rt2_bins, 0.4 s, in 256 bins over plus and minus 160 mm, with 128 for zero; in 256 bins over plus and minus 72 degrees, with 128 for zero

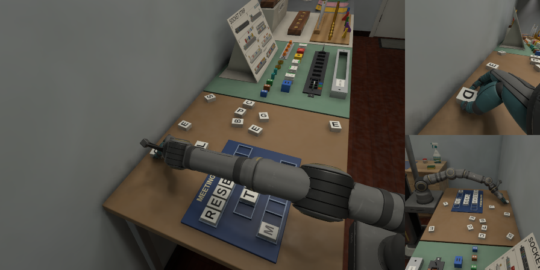R 761 -46 17, 68 8 -73, 12 -99 0, 15, tips 13 20 104, 14 59 105, 5 37 61. Base. Camera 360 379 556, 37 -67 -65, -90 -43 -6

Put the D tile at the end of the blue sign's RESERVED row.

0 127 128 133 128 128 128 254 130 138 122 130 119 121 128 128 126 128 128 128
